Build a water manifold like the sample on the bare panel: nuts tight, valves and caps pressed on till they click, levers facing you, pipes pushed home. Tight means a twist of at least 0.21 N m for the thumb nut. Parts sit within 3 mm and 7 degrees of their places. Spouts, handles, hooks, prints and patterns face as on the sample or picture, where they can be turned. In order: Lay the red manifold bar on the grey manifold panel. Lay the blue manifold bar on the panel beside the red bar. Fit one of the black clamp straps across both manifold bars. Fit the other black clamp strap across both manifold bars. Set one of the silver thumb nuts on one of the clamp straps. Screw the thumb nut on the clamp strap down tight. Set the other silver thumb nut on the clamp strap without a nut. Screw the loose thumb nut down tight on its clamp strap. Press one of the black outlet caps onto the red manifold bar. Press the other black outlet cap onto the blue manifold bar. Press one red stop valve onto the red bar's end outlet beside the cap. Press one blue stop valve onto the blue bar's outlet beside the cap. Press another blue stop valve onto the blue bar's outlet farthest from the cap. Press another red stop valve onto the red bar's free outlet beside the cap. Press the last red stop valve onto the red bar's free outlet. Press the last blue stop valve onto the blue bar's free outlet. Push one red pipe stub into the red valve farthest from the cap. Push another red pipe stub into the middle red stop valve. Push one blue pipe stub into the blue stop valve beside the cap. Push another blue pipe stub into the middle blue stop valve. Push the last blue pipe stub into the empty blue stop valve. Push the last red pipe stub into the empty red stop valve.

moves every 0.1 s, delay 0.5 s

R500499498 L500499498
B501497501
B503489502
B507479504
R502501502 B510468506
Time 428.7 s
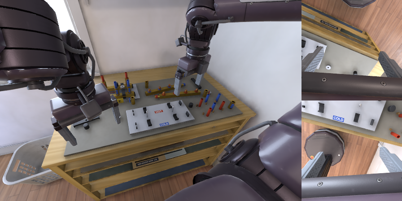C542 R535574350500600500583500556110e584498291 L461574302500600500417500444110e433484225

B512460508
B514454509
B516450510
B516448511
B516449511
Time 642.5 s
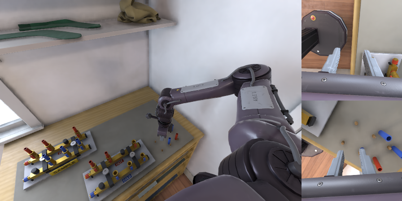C542 R522664352500600500528500596030e580555328 L421647254500600500447500585045e373548206

R500499499
R500500499
R500504499
R499509499
R499518499
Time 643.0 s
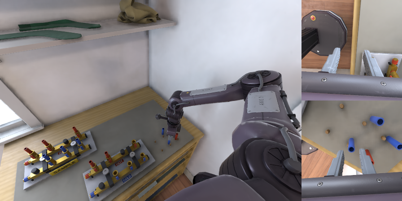C542 R529668354500600500528500596030e584556326 L421647255500600500447500585045e373548206

R500524499
R500520499e491513504
R500512499500500500470e495509502
R501506498
hold
hold
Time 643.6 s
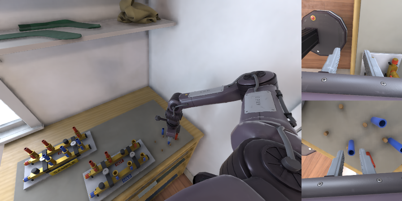C542 R528674354500600500528500596030e580559328 L421647255500600500447500585045e373548206

hold
hold
R499498499
R498493498
R495485495
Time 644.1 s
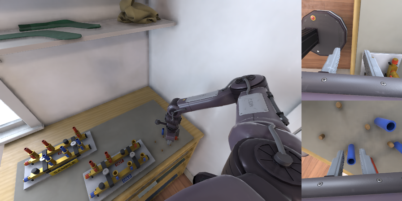C542 R528679354500600500528500596017e579561329 L421647254500600500447500585045e373549206

R483470486502500500500
R468458476503500500500
R458452469503500499500
R452451464503500498500e473488516
R450456463503500498500e459486520
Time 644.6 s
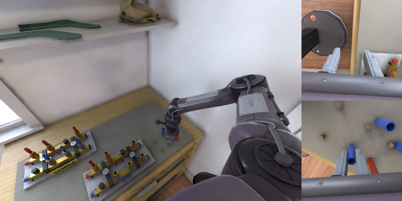C542 R528678354500600500528500596014e580560328 L421647254500600500447500585045e373549206

R449463463503500499500e448482520
R449477462503500499500e436479518
R451490462503500499500e426480512
R451497463503500499500e424482504
R451498463504500499500e423487496
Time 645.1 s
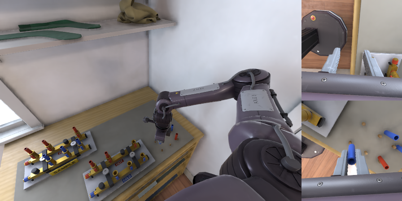C542 R507654340501600506528494596014e571554333 L421647255500600500447500585045e373549207

R451499463504500499500e424491487
R452501463503500500500e430493480
R458509468503500500500e441502478
R467516474502500500500e453512479
R481517485501499500500
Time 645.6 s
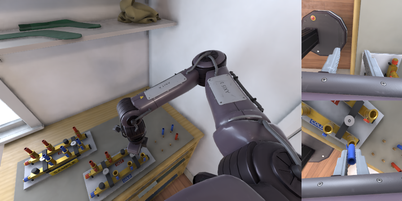C542 R477645318504599513527486595014e532544338 L421647254500600500447500585045e374549206

R494513495
R501506500500500501500
R503501500
hold
hold
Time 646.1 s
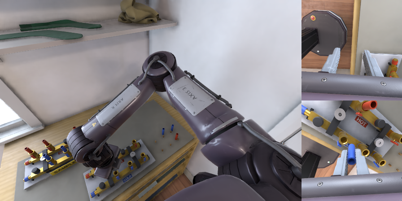C542 R456651303506598518527481594014e503546329 L421648255501600500447500585045e374549207

hold
hold
R502502499
R503505499
R503506499
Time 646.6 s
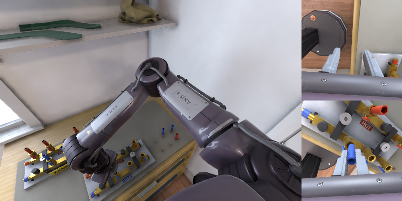C542 R456653303505598518527481594014e502547328 L421648254500600500447500585045e374549206

R502506499
R500506497
R500504496498500500500
R501503497494500502500
R501504497491500503500
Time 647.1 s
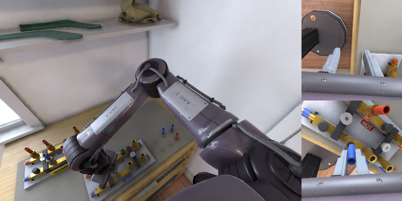C542 R456655303505598518527481594014e502549328 L421648255500600500447500585045e374549207

R501505498490500503500
R501507499489500503500
R501509501491500502500
R502511501494500502500
R502514501497500501500
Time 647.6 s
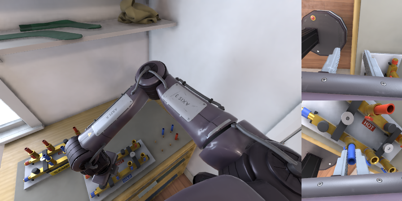C542 R456656303504599513528486595014e505550330 L421648255500600500447500585045e374549207

R501517500
R501520499499500500500
R501520499
R502517499
R502515499
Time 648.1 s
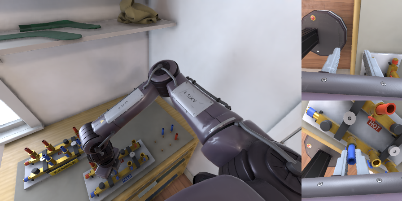C542 R456658304500600501528499596014e512552334 L421648255500600500447500585045e373549207

hold
R502513499
R502509499e496502499
R502504499
R502499499
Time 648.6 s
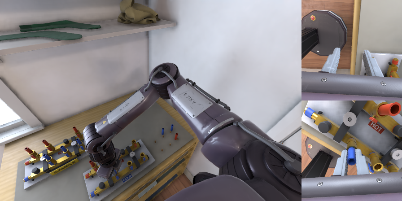C542 R455661305500600501528499596014e511554334 L420648255500600500447500585045e373549207

R502495499
R502494499
hold
hold
hold
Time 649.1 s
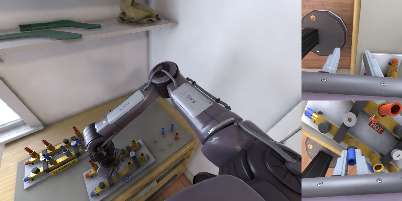C542 R456660304500600500528500596014e512552334 L421647255500600500447500585045e374548207

R502495499
R502497499
R502498499
R502499499500500500512
R502500499
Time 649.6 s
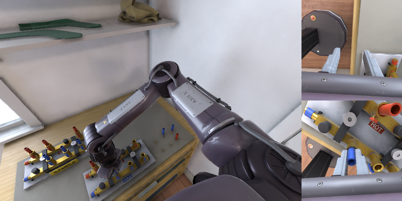C542 R457661303500600500528500596014e513552333 L421647254501600500447500585045e374548206

hold
hold
R502499500
R501494500
R501487500
R503474501
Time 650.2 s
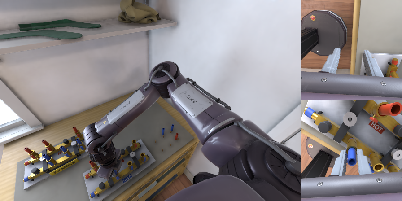C542 R456661304500600500528500596026e512553333 L421647254500600500447500585045e374548206

R506463504
R516461516e524474506
R528467528500500500504e537475508
R536481536
R541493542
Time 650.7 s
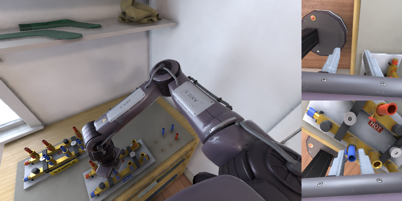C542 R457652304500600500528500596026e514549334 L421647254501600500447500585045e374548206

R542499544
R541501543e545498500
R541506542e542501498
R541511543e537504496
R541521543e533512496
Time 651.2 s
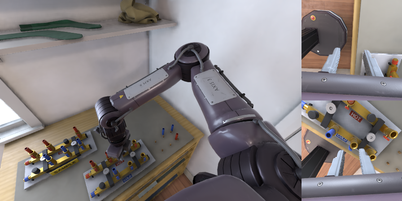C542 R474641322500600500528500596030e536540338 L421647254500600500447500585045e374549206

R540529543e528522497
R541533543e522524497
R541533543e519524496
R540532541e511519497 Le500498502
R537529538e504516499
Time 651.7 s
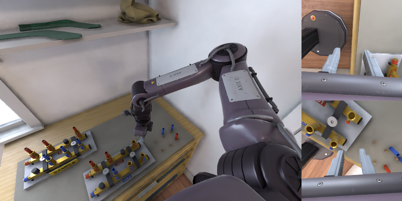C542 R494646344500600500528500596030e559542336 L421647254500600500447500585045e373548206

R526520528e501515500
R515512515
R505504506
hold
hold
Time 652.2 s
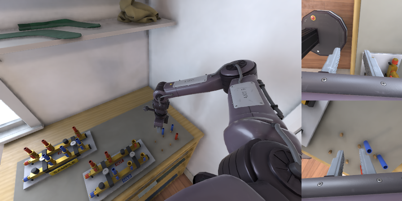C542 R516665367500600499528501596030e569554334 L421647254500600500447500585045e373548206

hold
hold
hold
R499499498
hold
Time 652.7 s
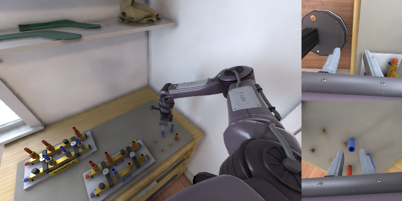C542 R520668372500600500528500596030e569556334 L421647254500600500447500585045e373548206

R499499498
hold
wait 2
R500503499
R500509500
R500518500
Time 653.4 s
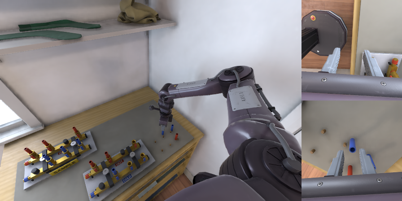C542 R520668371500600500528500596030e569556334 L421647254500600500447500585045e373548206

R500524500
R500521499
R501512499500500500470
R500504499
R500500499
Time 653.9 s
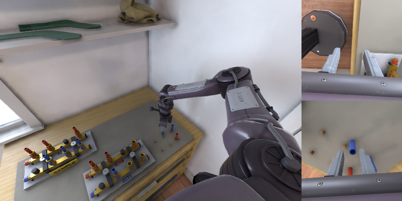C542 R520674372500600500528500596030e567559335 L421647254500600500447500585045e373548206

hold
hold
hold
R500498499
R500492499
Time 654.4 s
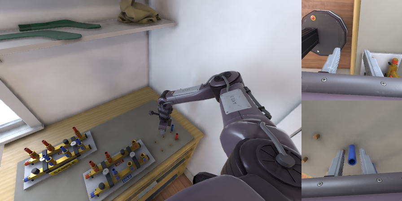C542 R520679372500600500528500596015e564562335 L421647254500600500447500585045e373548206

R500483499
R500469498e508484498
R498456496501500500500
R490449486
R481450473502500499500
R470456461503500498500
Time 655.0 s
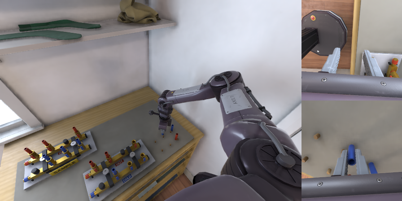C542 R520677372500600500528500596014e566560335 L421647254500600500447500585045e373548206

R462465453504500498500e487487505
R458480449504500498500e474490510
R459493449504500499500e463495512
R459499449504500499500
R459499449504500499500e447498511
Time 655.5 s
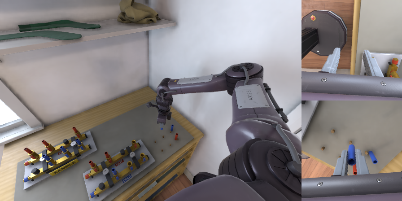C542 R511651362501600504528496596014e572551332 L421648254500600500447500585045e373548206

R460500448504500499500e436491506
R461501449504500499500e429487499
R466507456504500499500e433493493
R471514463503500500500e443503490
R484517477501500500500
